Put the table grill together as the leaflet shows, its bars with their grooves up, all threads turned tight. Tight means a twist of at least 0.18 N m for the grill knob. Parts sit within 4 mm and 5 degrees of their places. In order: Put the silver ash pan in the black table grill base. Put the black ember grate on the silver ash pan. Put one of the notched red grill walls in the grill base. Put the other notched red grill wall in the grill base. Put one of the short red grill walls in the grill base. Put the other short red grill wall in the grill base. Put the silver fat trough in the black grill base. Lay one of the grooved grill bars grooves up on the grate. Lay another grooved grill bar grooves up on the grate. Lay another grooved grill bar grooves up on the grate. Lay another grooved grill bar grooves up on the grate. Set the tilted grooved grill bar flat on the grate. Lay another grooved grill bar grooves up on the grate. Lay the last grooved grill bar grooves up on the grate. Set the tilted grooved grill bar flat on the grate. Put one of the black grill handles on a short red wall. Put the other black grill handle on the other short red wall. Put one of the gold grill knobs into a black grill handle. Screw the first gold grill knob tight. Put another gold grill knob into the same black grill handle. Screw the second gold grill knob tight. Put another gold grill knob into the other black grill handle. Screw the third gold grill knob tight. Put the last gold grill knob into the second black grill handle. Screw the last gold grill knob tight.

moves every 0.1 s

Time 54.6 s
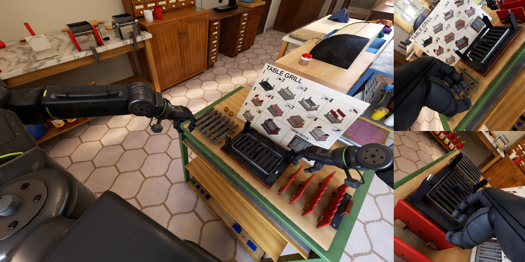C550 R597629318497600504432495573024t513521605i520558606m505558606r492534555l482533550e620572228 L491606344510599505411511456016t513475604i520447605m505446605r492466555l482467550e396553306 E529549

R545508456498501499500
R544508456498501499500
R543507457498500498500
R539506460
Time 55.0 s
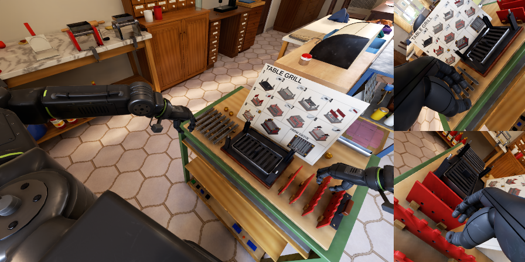C550 R613632303499600502433497574024t513521604i520558606m505558606r492534555l482533550e623572215 L491606344509599505411511456016t513475604i520447605m505446605r492466555l482467550e396553306 E529549

R534505466498500499500e503493479
R522503478
R510501489
hold
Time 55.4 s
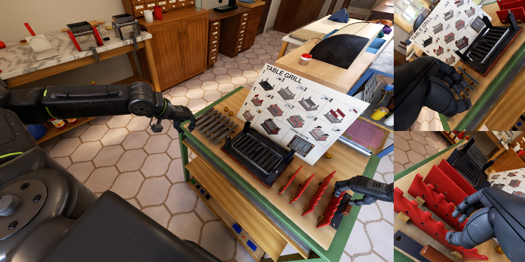C549 R622633294499600501433499574024t513521604i520558606m505558606r492534555l482533550e624570209 L491606344509599505411511456016t513475604i520447605m505446605r492466555l482467550e396553307 E529549

hold
hold
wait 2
R499500500
R499501500
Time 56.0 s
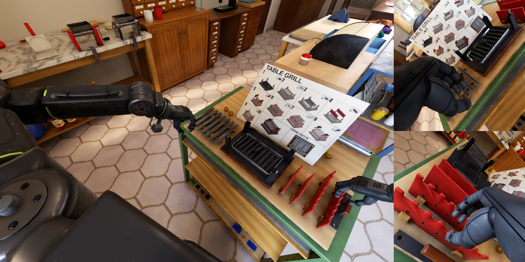C549 R622633294499600500433499574024t513521605i520558606m505558606r492534555l482533550e624570209 L491606344509599505411511456016t513475604i520447605m505446605r492466555l482467550e396553306 E529549

hold
hold
hold
R499505499500500499500t499503500i500497500m500497500
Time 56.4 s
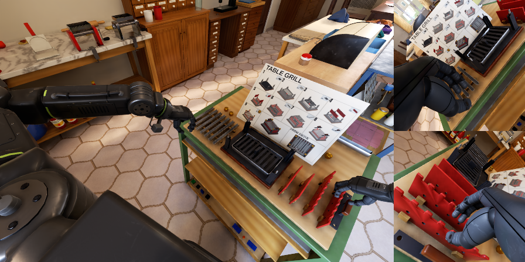C550 R622634294499600500433499574024t513521605i520558606m505557606r492534555l482533550e624570209 L491606344509599505411510456016t513475604i520447605m505446605r492466555l482467550e396553306 E529549

R499511499t500505499i500496499m500497499
R499516499t500502500i500497500m500498500
R500517499t500505499i499496499m500497499
R500516499t500500501i500501500m500499500
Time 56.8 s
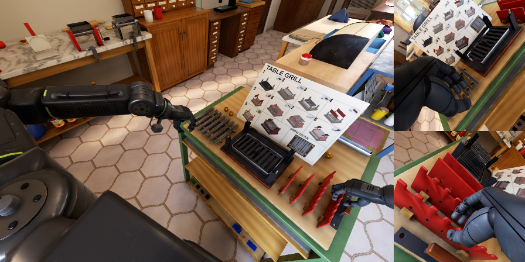C550 R622639294500600500433500574015t513526604i520553605m505554605r492534555l482533550e623572210 L491606344509599505411511456016t513475604i520447605m505446605r492466555l482467550e396553306 E529549

R499513499t500499500i500501500
R499509499m500501500
R500505499t500499500
R500502499
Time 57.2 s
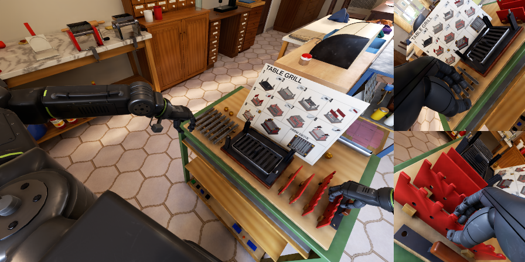C550 R622643294500600500433500574018t513524604i520555605m505554605r492534555l482533550e623574211 L491606344509599505411511456016t513475604i520447605m505446605r492466555l482467550e396553306 E529549

hold
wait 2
Rt500505500i500495500m500496500
hold
Rt500505500i500495500m500496500
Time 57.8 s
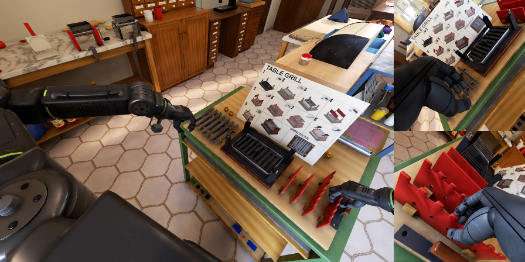C550 R622643294500600500433500574012t513527605i520551605m505552605r492534555l482533550e623574211 L491606344509599505411511456016t513475604i520447605m505446605r492466555l482467550e396553306 E529549

Rt500505500i500494500m500496500
Rt500504500i500495500m500496500
Rt500504500i500494500m500496500
Rt500505500i500495500m500495500
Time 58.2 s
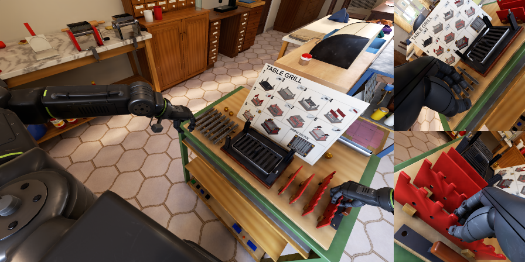C550 R622643294500600500433500574003t513531605i520546606m505547605r492534555l482533550e623574211 L491606344509599505411511456016t513475604i520447605m505446605r492466555l482467550e396553306 E529549

Rt500500499i500499499m500495500
Rt500502499i499498499m500497500
Rt500508498i498494498m500499499
Rt501515496i499494498m500498498r500500498l500500498
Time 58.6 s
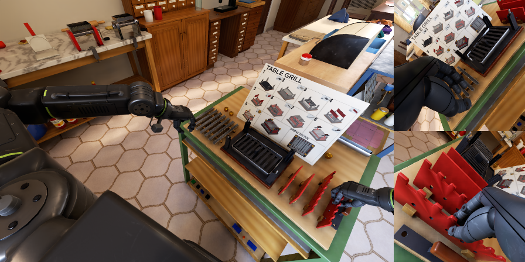C550 R622643294500600500433500574001t513530605i520543606m505544605r492534555l482533550e623574211 L491606344509599505411511456016t513475604i520447605m505446605r492466555l482467550e396553306 E529549

Rt502518493i499494497m500496497
Rt502517493r500500497l501500498
R500498500t501516494i498493497l501501498
R499495500r500500498
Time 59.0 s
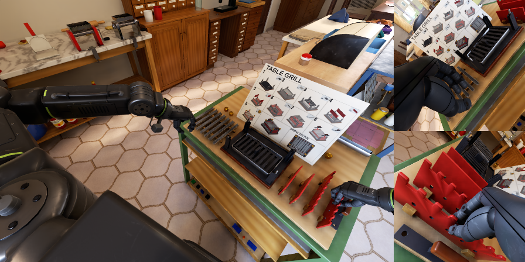C550 R622643294500600500433500574000t513531605i520543606m506544605r492534552l483533547e623574211 L491606344509599505411510456016t513475604i520447605m505446605r492466555l482467550e396553306 E529549

R499492499r500500498l500500498
R499483499
R500472499r500500498l500500498
R500462499
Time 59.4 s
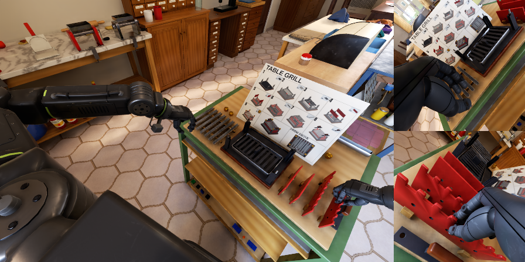C550 R622638294500600500433500574000t513531605i520543606m506544604r492534550l482533545e623572210 L491606344509599505411510456016t513475604i520447605m505446605r492466555l482467550e396553306 E529549

R499457499t502516494r500500498l500501498
R498455501500502500500
R495454506500505500500t504516494i499497498m499493496r499501498
R490459513500510500500e503484503
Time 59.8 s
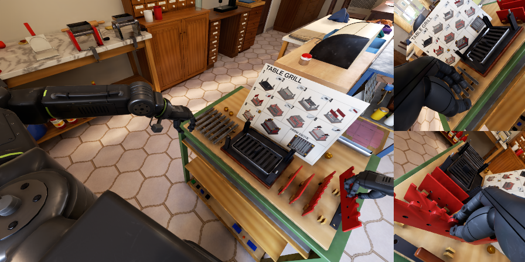C550 R621623295501600501435500576000t511531605i520541605m506546605r492534548l482534544e624566207 L491606344509599505411510456016t513475604i520447605m505446605r492466555l482467550e396553306 E529549

R484470522500515500500
R480481529500519500500
R478488532500522500500
R479491533501523500500t505516494r500501499l500501499
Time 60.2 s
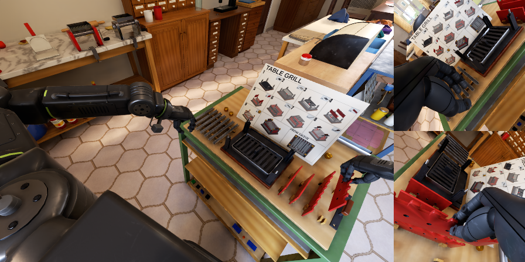C550 R615615304501600500452501588000t511531605i520541605m506546605r491535548l482534543e625563211 L491606344509599505411510456016t513475604i520447605m505446605r492466555l482467550e396553306 E529549

R478492532501523500500
R478492532501522500500
R478491532501522500500
R478492532501523500500
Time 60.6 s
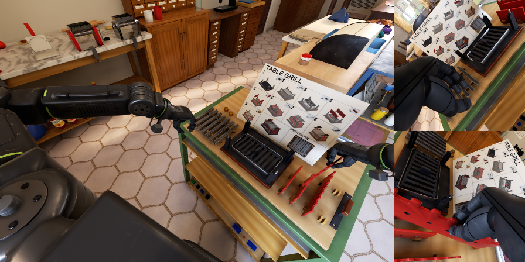C550 R608613316501600500477501597000t512531605i520542605m506546605r491536547l482535542e624563220 L491606344509599505411510456016t513475604i520447605m505446605r492466555l482467550e396553306 E529549

R478492533501523500500e493498534
R478492533501523500500e491497537
R478492532501523500500
R478492532501523500500t505517494r500501500
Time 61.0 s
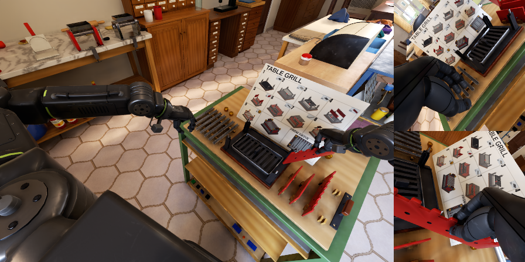C550 R600610327500600500505500600000t512531605i520542605m506546605r491536547l482535542e621562232 L491606344509599505411510456016t513475604i520447605m505446605r492466555l482467550e396553306 E529549

R478492532501523499500
R479492532500523499500
R479492532500522499500
R478492532500522500500
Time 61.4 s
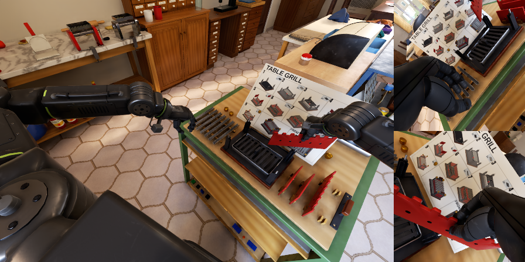C550 R593608339500600500533500595000t512532605i520542606m506546605r491536547l482535542e615563246 L491606344509599505411510456016t513475604i520447605m505446605r492466555l482467550e396553306 E529549

R478492532501523500500e470489545
R478492532501523500500e466482546
R479493531500523499500e462477544
R479497530500522499500e458478542
